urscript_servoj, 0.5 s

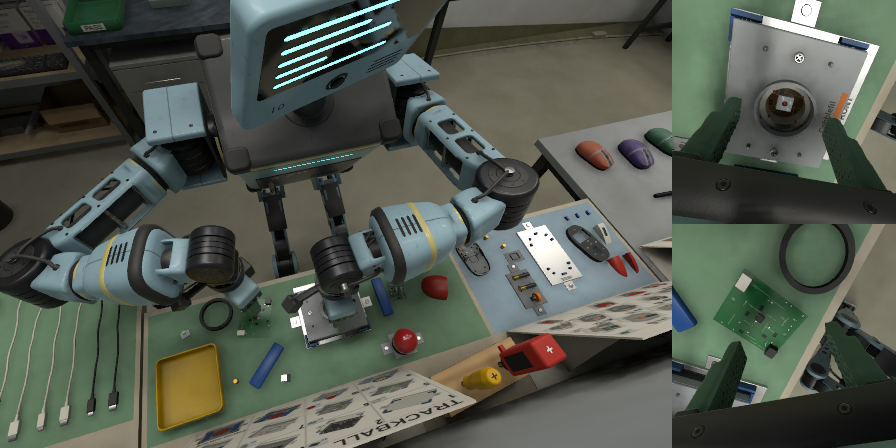R joints 116 55 -72 135 -85 102 -44, 378 -215 71, 0 0 -100, -83 -56 0, 72. L joints 135 9 -96 99 101 -84 -1, 441 -36 63, -1 -1 -100, -100 1 1, 74. Torso joints 303. Base. Camera 639 -105 727, -50 17 -85, 29 96 3
servoj([2.0167, 0.9512, -1.2516, 2.3556, -1.4879, 1.7724, -0.7689]) # right
rq_move(89) # right
servoj([2.3509, 0.1498, -1.6757, 1.7236, 1.7578, -1.4583, -0.0261]) # left
rq_move(84) # left
set_torso([0.303])
set_base([0.000, 0.000, 0.0000])

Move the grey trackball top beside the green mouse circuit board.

servoj([2.3238, 0.1484, -1.6940, 1.7284, 1.7270, -1.4385, -0.0201]) # left
set_base([0.000, 0.000, -0.0001])
